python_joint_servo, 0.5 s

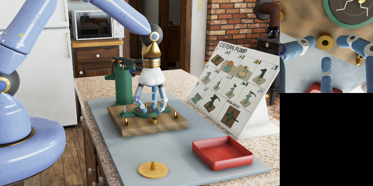R joints -13 29 -12 100 7 51 -3, 528 24 999, 1 0 -100, 100 0 1, 37, tips 0 -27 146, 23 13 146, -23 13 146. Torso joints 588. Base. Camera 193 -940 1377, 28 91 -30, 96 -29 -2
arm.servo_j([-0.220, 0.508, -0.216, 1.753, 0.131, 0.889, -0.047])
arm.gripper.move(0.037)
arm.move_thumb(0.000, -0.027, 0.146)
arm.move_index(0.023, 0.013, 0.146)
arm.move_middle(-0.023, 0.013, 0.146)
torso.move(0.588)
base.move(0.000, 0.000, 0.000)

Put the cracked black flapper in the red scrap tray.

arm.servo_j([-0.364, 0.523, -0.192, 1.690, 0.114, 0.939, 0.134])
arm.gripper.move(0.039)
arm.move_index(0.024, 0.013, 0.146)
arm.move_middle(-0.024, 0.014, 0.146)
